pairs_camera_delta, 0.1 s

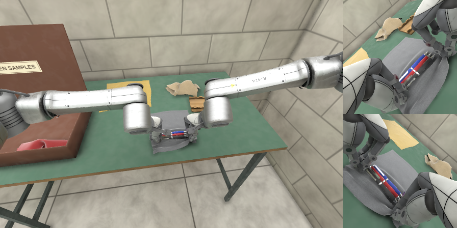R 83 99 647, 1 78 62, -39 -57 72, 0, tips 17 43 135, 21 53 135, 6 50 135, -11 46 60. L -60 109 636, 1 78 63, -16 62 -76, 0, tips 19 -49 132, 27 -58 137, 6 -50 133, -11 -55 132. Base. Camera 1371, 0 -73 -69

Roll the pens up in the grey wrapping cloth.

R: thumb thumb_x=+4 thumb_y=+31 thumb_z=-14 index index_x=+0 index_y=-14 index_z=-7 middle middle_x=-2 middle_y=-14 middle_z=-8 ring ring_x=+0 ring_y=+0 ring_z=+0 | L: position x=+0 y=+2 z=-8 rotation rx=+3.5 ry=-0.4 rz=+0.4 thumb thumb_x=+0 thumb_y=+2 thumb_z=+0 index index_x=-1 index_y=+4 index_z=-1 middle middle_x=+0 middle_y=-4 middle_z=+3 ring ring_x=+0 ring_y=+0 ring_z=+0 | base forward=+0 left=+0 turn_left=+0.0
